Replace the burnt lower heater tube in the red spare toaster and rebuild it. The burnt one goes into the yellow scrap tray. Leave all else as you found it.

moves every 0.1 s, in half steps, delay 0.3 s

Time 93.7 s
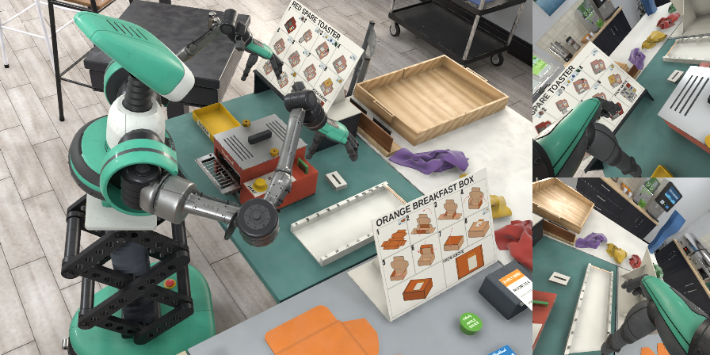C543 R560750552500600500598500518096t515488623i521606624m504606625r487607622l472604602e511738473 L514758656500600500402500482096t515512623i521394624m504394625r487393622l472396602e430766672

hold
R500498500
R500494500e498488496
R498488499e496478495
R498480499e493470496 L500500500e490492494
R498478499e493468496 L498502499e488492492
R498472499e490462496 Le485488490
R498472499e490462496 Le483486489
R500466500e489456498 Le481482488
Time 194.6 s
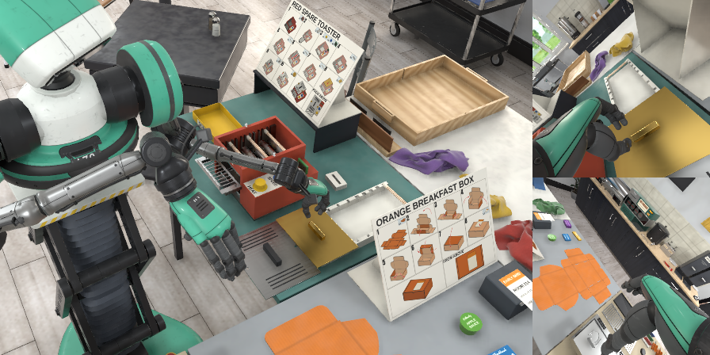C543 R490697419500600499582500443096t515488623i521606624m504606625r487607622l472604602e391674406 L553800546501600501415501447019t515469624i523435625m506435625r490460565l478461559e453751566

L446444582e435448549
L444450583
L442458587e422460514
L440464590
L439476592
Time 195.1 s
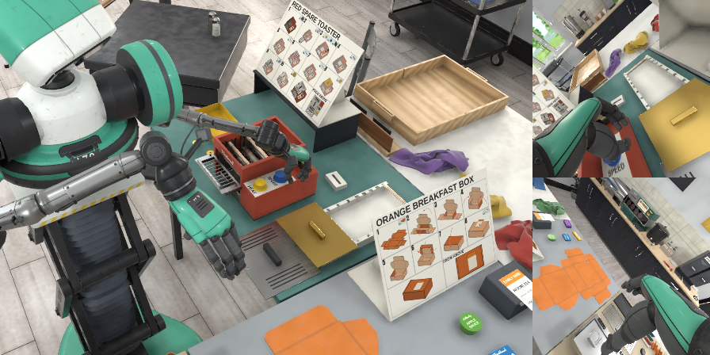C543 R490697419500600499582500443096t515488623i521606624m504606625r487607622l472604602e391673406 L540785566500600500415500447020t515471624i524435626m506436625r490460566l478461559e438738583

L436488592e429426521
L435496594e435410527
L441500588e444434509
L452506571e456472486
L466512549e470496481
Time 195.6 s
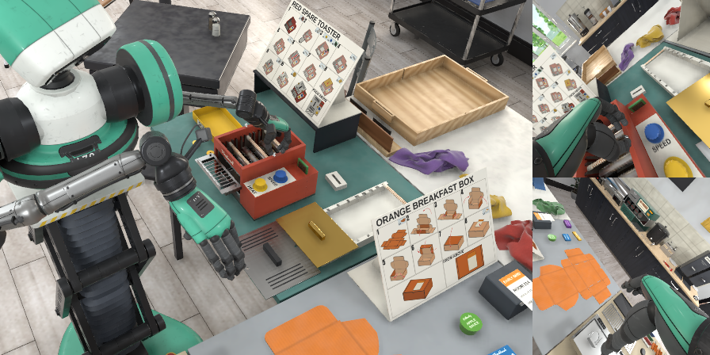C543 R490697419500600499582500443096t515488623i521606624m504606625r487607622l472604602e391674406 L525777588500600500415500447021t515471624i524435626m506435625r490460566l478461559e419725586

L478514531
L489518517
L496524507e500500500
L498526503e502502501
L499516502e502500501
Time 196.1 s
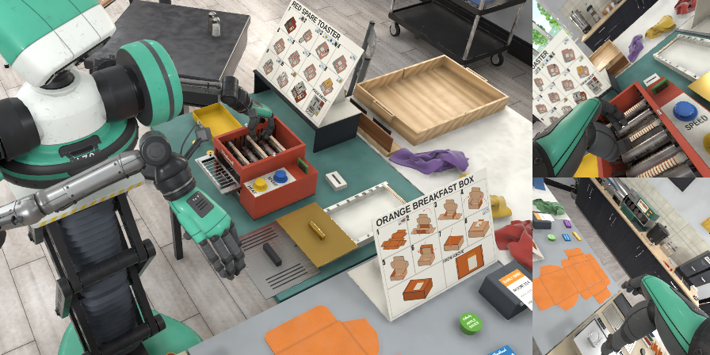C543 R490697419500600499582500443096t515488623i521606624m504606625r487607622l472604602e391674406 L514779604500600500415500447021t515471624i524435626m506435625r490460566l478461559e409716586

hold
hold
hold
hold
R500502500 L500498500
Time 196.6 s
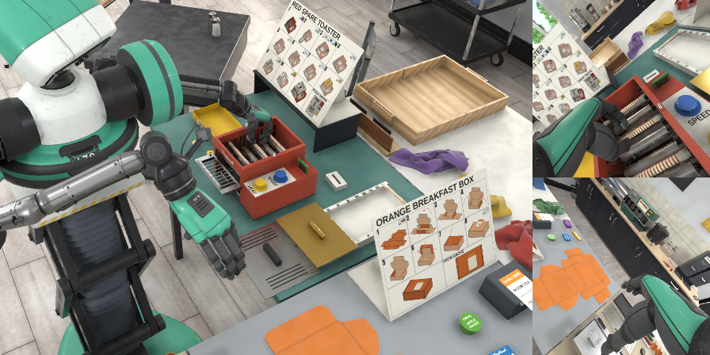C543 R490697419500600499582500443096t515488623i521606624m504606625r487607622l472604602e391673406 L513783606500600500415500447021t515471624i524435626m506435625r490460566l478461559e409717586

R500506500e498502499 Le498506499
R500512500e498504499 Le497512498
R500518500e498510499 Le495518497
R500522500e498516499 Le495520497
R500528500e499522497 Le495524497
R500532500e499528497 L500498500e496528495
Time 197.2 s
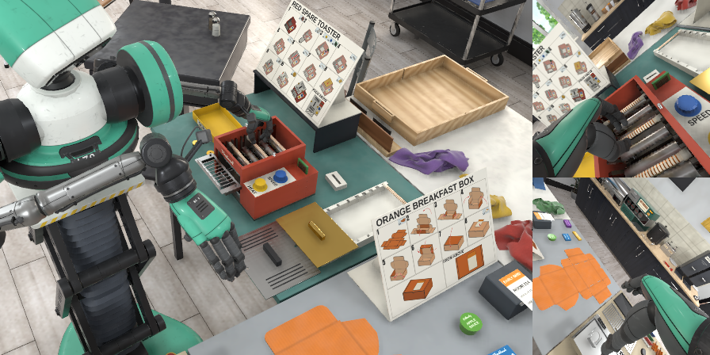C543 R490698419500600499582500442096t515488623i521606624m504606625r487607622l472604602e391674406 L513784606500600500415500447021t515471624i524435626m506435625r490460566l478461559e409718586

R500536500e500532496 Le496532495
R501540498e500534496 Le496534495
R501544498e502540494 L500498500e496536495
R500542500e502542494 Le497536493
R500544500e500540493 Le499534494
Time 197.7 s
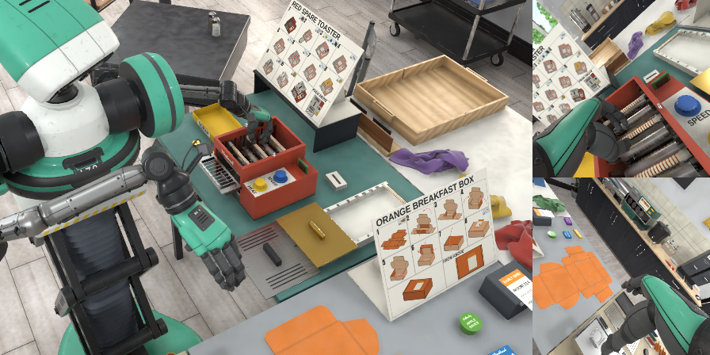C543 R490706419500600499582500443096t515488623i521606624m504606625r487607622l472604602e391680405 L513783605500600500415500447021t515471624i524435626m506435625r490460566l478461559e408724584

R498546499e500540493 Le499534494
R498546499e501542491 Le500534496
R500544500e503544492 Le500534496
R500542500e505544492 Le500532496
R500540500e505542492 Le503532495
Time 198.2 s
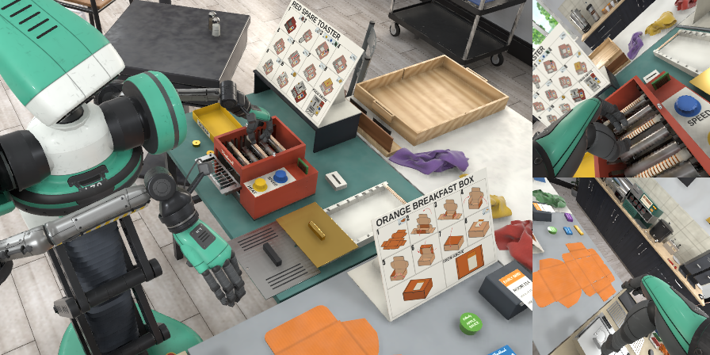C543 R490718419500600499582500442096t515488623i521606624m504606625r487607622l472604602e391690403 L513783605500600500415500447021t515471624i524435626m506435625r490460566l478461559e408733583

R500536500e504538490 Le503528495
R500532500e503532492 L502500501e500526496
R499528502e503528492 Le502520497
R499524502e503522495 L500502500e502518497
R502516501e502516497 Le501512498
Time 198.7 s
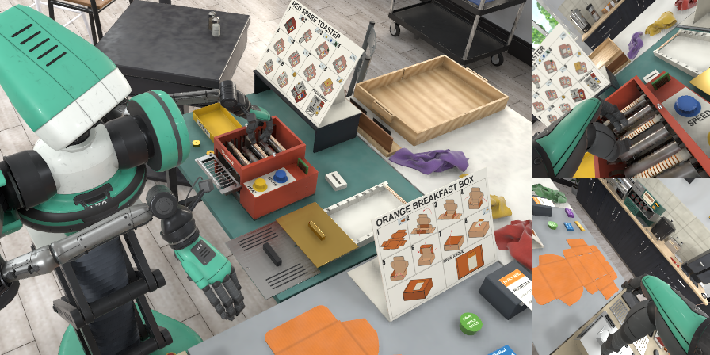C543 R490728419500600499582500442096t515488623i521606624m504606625r487607622l472604602e392701401 L513783605500600500415500447021t515471624i524435626m506435625r490460566l478461559e408741582

R500514500
R499508502
R499500502
hold
hold
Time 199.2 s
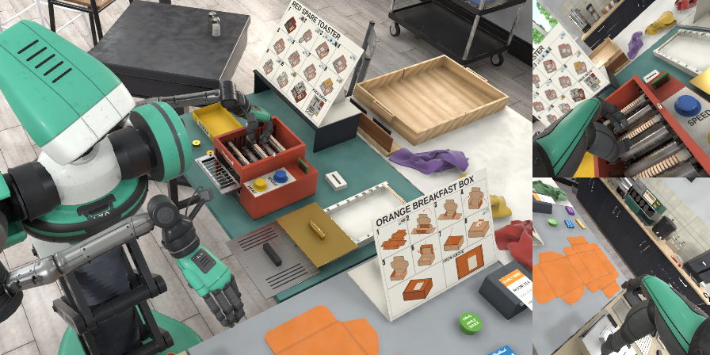C543 R490734419500600499582500442096t515488623i521606624m504606625r487607622l472604602e392706399 L513784605500600500415500447021t515471624i524435626m506435625r490460566l478461559e408745581

hold
L503520495e504532490
L504536493e511554483
L504542493e507558478
L503532499e505542482
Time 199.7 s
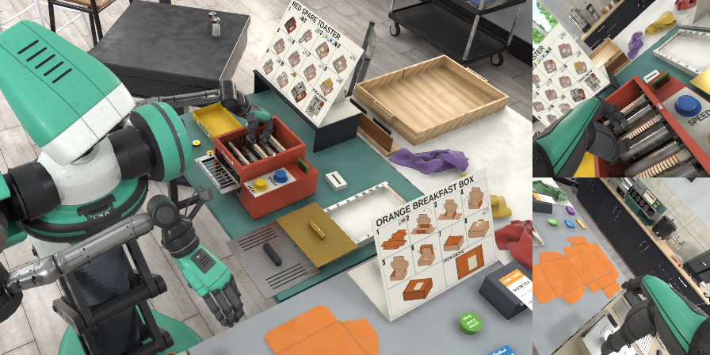C543 R490734419500600499582500442096t515488623i521606624m504606625r487607622l472604602e392706399 L513783605500600500415500447021t515471624i524435626m506435625r490460566l478461559e408745581

L500524500e504534483
L500514500e505524489
L500506500e503516492
L500502500e500508496
Le498500499
